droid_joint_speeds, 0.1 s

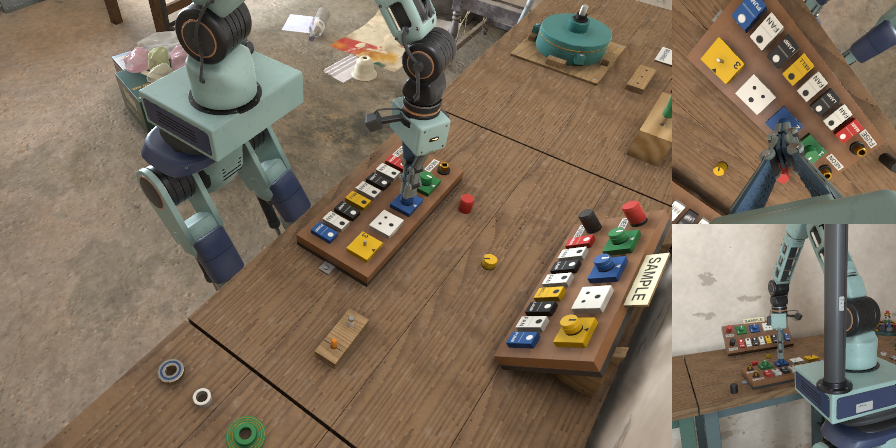R joints -15 24 -6 119 4 37 -57, 438 74 77, 1 0 -100, -89 45 0, 0. Torso joints 347. Base. Camera 770 -602 777, -41 54 -74, 79 61 2

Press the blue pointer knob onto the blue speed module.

[-0.22, 0.08, -0.26, 0.01, 0.22, -0.06, -0.20, 1.00, 0.009, 0.000, 0.000, 0.00]
